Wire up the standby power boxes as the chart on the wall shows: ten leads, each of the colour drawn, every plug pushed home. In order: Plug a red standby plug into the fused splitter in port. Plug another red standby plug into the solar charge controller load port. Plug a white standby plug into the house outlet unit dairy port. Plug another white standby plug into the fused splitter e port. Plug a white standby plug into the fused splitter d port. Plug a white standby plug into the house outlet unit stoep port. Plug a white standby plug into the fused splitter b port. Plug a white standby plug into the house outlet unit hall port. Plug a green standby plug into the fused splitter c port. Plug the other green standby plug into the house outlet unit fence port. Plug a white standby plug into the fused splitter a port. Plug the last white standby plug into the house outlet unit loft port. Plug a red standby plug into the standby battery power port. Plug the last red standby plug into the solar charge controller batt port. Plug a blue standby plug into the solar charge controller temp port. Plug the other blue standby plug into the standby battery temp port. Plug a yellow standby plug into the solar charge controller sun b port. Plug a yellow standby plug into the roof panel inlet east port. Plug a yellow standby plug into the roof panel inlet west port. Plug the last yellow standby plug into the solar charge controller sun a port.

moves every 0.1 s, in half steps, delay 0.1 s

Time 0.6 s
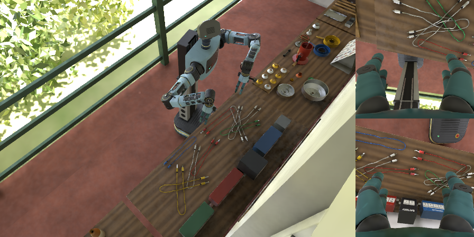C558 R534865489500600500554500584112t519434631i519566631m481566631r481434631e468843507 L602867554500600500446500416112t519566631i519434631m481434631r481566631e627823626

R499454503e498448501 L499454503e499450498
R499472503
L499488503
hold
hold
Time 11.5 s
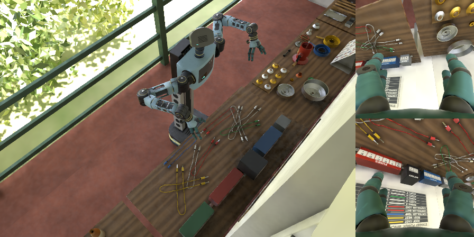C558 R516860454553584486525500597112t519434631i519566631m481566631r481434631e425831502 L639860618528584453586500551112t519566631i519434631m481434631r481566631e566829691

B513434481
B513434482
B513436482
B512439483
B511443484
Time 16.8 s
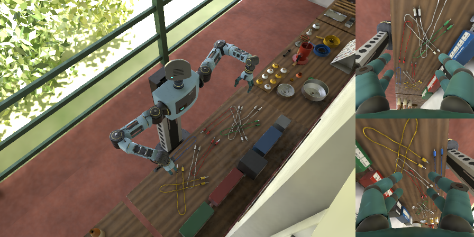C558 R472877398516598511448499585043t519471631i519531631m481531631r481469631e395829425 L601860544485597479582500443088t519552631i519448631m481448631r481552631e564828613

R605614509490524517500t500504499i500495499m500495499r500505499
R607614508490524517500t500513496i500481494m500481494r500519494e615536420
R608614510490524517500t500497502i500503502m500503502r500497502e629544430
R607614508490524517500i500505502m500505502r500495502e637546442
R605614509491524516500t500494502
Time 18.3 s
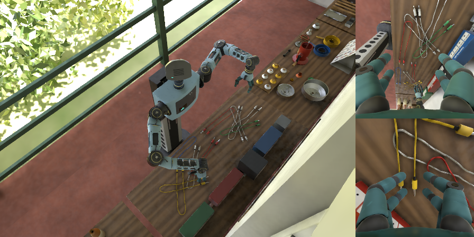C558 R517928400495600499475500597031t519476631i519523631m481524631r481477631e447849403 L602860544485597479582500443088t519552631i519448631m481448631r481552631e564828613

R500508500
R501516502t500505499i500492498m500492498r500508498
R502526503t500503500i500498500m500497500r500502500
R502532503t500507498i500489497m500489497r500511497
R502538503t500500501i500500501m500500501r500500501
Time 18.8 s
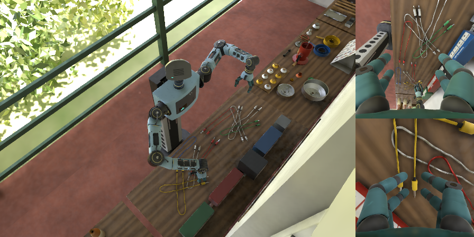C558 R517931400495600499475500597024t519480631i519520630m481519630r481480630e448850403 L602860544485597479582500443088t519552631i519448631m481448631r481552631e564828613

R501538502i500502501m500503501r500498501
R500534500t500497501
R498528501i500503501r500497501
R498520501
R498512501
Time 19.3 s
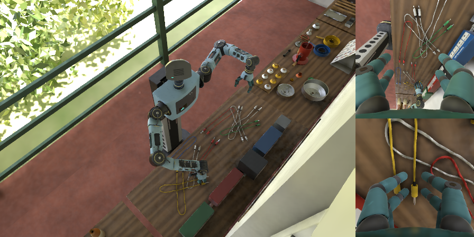C558 R518938401495600499475500597025t519479631i519520631m481521631r481480631e450854404 L602860544485597479582500443088t519552631i519448631m481448631r481552631e564828613

hold
R497502499
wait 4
R497500499
hold
hold
R497502499
R497504499
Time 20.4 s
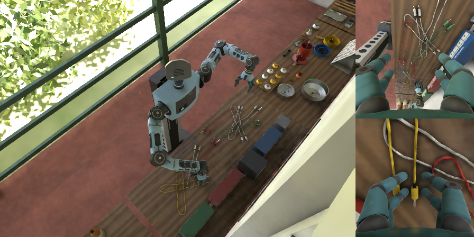C558 R518940400495600499475500597025t519479631i519521631m481521631r481479631e450854404 L602860544485597479582500443088t519552631i519448631m481448631r481552631e564828613

hold
R498502501
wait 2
Rt500505500i500495500m500496500r500505500
hold
R498500501t500505500i500494500m500495500r500505500
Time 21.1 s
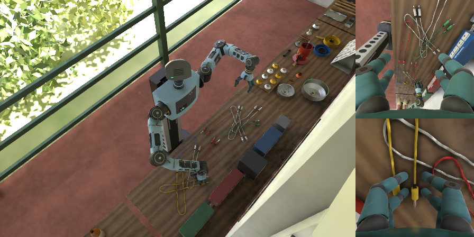C558 R518940400495600499475500597021t519481631i519519631m481519631r481480631e450855404 L602860544485597479582500443088t519552631i519448631m481448631r481552631e564828613

Rt500505500i500494500m500495500r500505500
Rt500505500i500495500m500496500r500505500
Rt500505500i500494500m500495500r500505500
Rt500505500i500494500m500495500r500505500
Rt500505500i500494500m500501500r500501500
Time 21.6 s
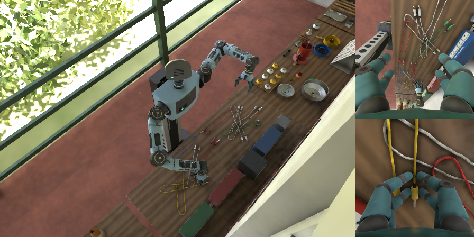C558 R518940400495600499475500597005t519489631i519510631m481514631r481485632e450855404 L602860544485597479582500443088t519552631i519448631m481448631r481552631e564828613

Rt500505500i500495500m500501500
Rt500505500i500494500
Rt500506499i500493499
Rt500508499
Rt500508496i500489495m500491497r500509497
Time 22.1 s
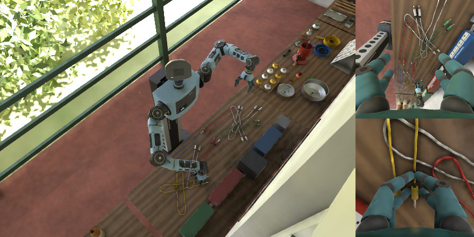C558 R518940400495600499475500597000t519492633i519507633m481515632r481485632e450855404 L602860544485597479582500443088t519552631i519448631m481448631r481552631e564828613

Rt500516492i500477487m500479491r500522491
Rt500523486i500466478m500469483r500531483
Rt500525485i500465476m500468481r500532481
hold
hold
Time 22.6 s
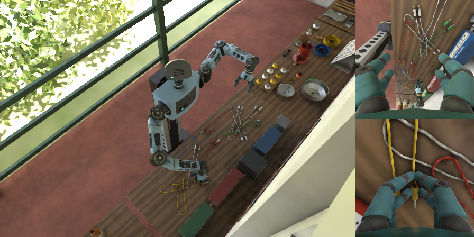C558 R518940400495600499475500597000t519493632i519506632m481512631r481488631e450855404 L602860544485597479582500443088t519552631i519448631m481448631r481552631e564828613

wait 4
R497484499
R497464499
R498430497499504498500e485464488
R496400493499514498500
R494368484499538498500t500523486
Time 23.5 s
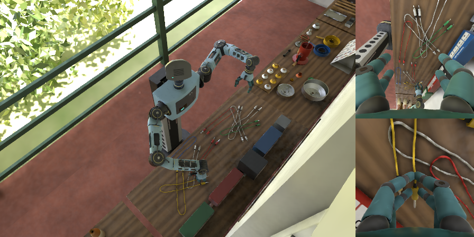C558 R518933400496600498476500597000t519494632i519505632m481512631r481488631e449852404 L602860544485597479582500443088t519552631i519448631m481448631r481552631e564828613

R490346478501564497500
R488336472501584497500
R487336470501594494500
R487342470498596489500
R485348471493592486500
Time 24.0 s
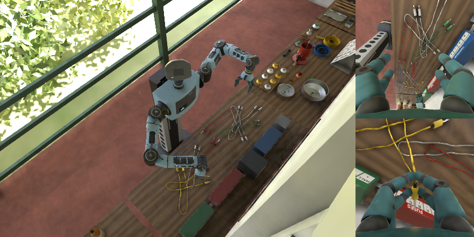C558 R516903395498600499524501597000t519495632i519505632m481512631r481488631e442842401 L602860544485597479582500443088t519552631i519448631m481448631r481552631e564828613

R483356475488582479500e458452502
R478360478486568476500
R475366481482548473500
R469368482479528473500
R466370482474512469500
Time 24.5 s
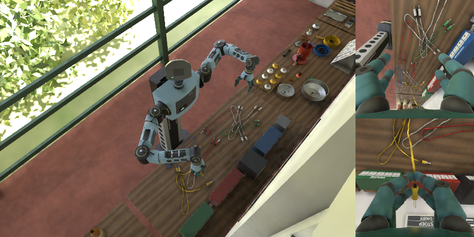C558 R513874390512599488568501574000t518495632i519505632m481512631r481488631e432833402 L602860544485597479582500443088t519552631i519448631m481448631r481552631e564828613

R463372484472504468500
R463374484468502466500
R461374485468500466500
R463372484466500467500
R462374487466500467500
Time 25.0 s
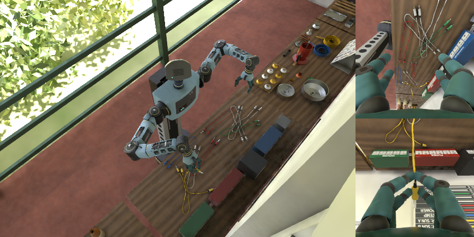C558 R507848386533588467570500571000t518495632i519505632m481512631r481488631e419828407 L602860544485597479582500443088t519552631i519448631m481448631r481552631e564828613

R466374492466500467500
R466374496468500466500
R468372502469500468500
R468372507469500468500
R471372510469500468500
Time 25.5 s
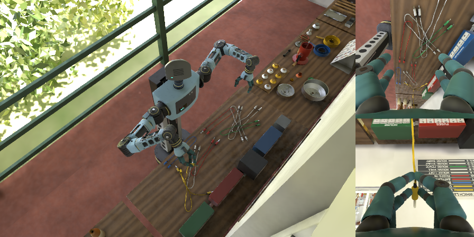C558 R501824384550571450570500571000t518495632i519505632m481512631r481488631e409826412 L602860544485597479582500443088t519552631i519448631m481448631r481552631e564828613

R472374512470500470500
R473374511470500470500
R473372511470500470500
R476372511470500470500
R477372513470500470500e507482500
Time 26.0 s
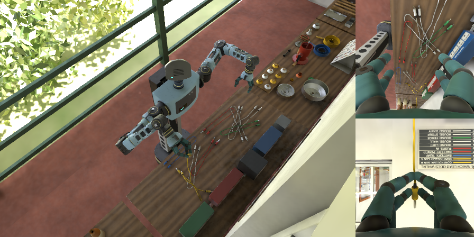C558 R496798385562547438570501571000t519495631i519505632m481512631r481488631e406824414 L602860544485597479582500443088t519552631i519448631m481448631r481552631e564828613

R480374513469500468500
R483374514467500465500
R485372513463500462500
R486374514462500461500
R487384513464500464500
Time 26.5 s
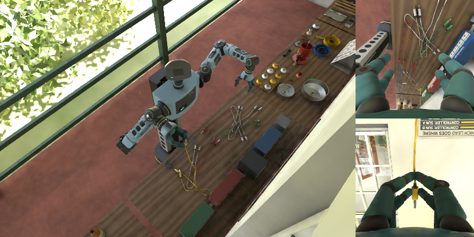C558 R492768388570514430570500571000t519495631i519505632m481512631r481488631e408821413 L602860544485597479582500443088t519552631i519448631m481448631r481552631e564828613

R488400511468500466500
R491422508475500473500
R493444507482500481500
R495466503489500488500
hold
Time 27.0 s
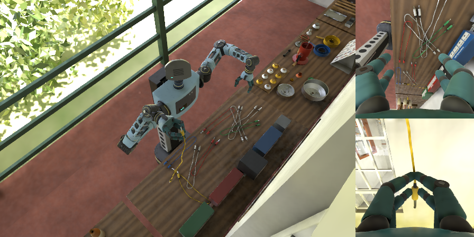C558 R491750389570487430571500571000t519495631i519505632m481512631r481488631e410820412 L602860544485597479582500443088t519552631i519448631m481448631r481552631e564828613

hold
hold
hold
hold
hold
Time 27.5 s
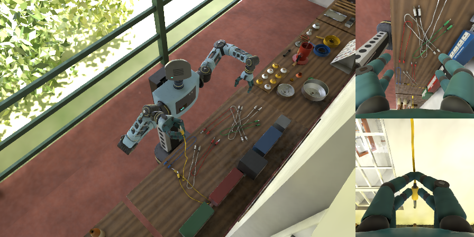C558 R491749389570485430571500571000t519495631i519505632m481512631r481488631e410819412 L602860544485597479582500443088t519552631i519448631m481448631r481552631e564828613

hold
hold
hold
hold
hold
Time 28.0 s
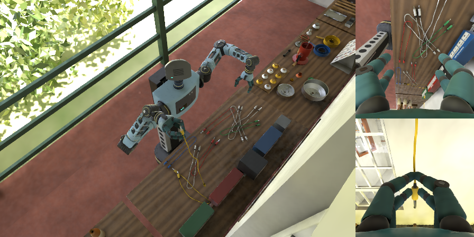C558 R491749389570485430571500571000t519495631i519505632m481512631r481488631e410820412 L602860544485597479582500443088t519552631i519448631m481448631r481552631e564828613

hold
hold
hold
hold
hold
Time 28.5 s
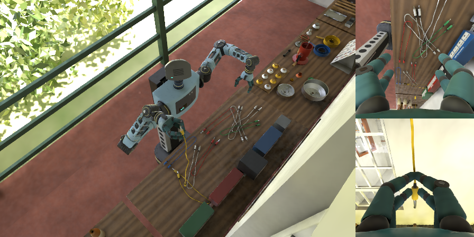C558 R491749389570485430571500571000t519495631i519505632m481512631r481488631e410820412 L602860544485597479582500443088t519552631i519448631m481448631r481552631e564828613

hold
hold
hold
hold
hold
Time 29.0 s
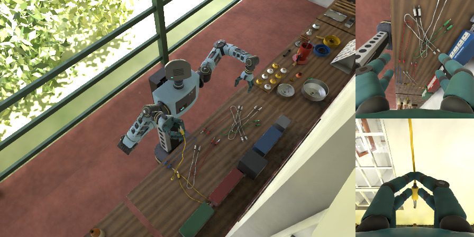C558 R491749389570485430571500571000t519495631i519505632m481512631r481488631e410820412 L602860544485597479582500443088t519552631i519448631m481448631r481552631e564828613

hold
hold
hold
hold
hold
